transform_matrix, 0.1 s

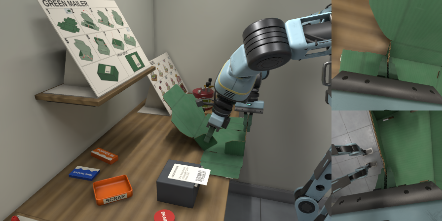R 345 -52 807, -1 21 -98, 100 -4 -2, 3. L 487 89 812, 33 -2 -94, -4 -100 1, 2. Base. Camera 363 966 1286, 29 -88 -38, -95 -31 -2
right matrix: 0.043 0.999 -0.007 0.345 0.976 -0.041 0.213 -0.052 0.213 -0.016 -0.977 0.807; gripper: 0.003
left matrix: 0.941 -0.044 0.335 0.487 -0.039 -0.999 -0.021 0.089 0.335 0.007 -0.942 0.812; gripper: 0.002
base: 0.000 0.000 0.000

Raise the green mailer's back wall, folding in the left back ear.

right matrix: 0.046 0.999 -0.007 0.345 0.976 -0.044 0.211 -0.052 0.211 -0.017 -0.977 0.807; gripper: 0.005
left matrix: 0.853 -0.054 0.520 0.474 -0.044 -0.999 -0.031 0.090 0.521 0.003 -0.854 0.808; gripper: 0.000
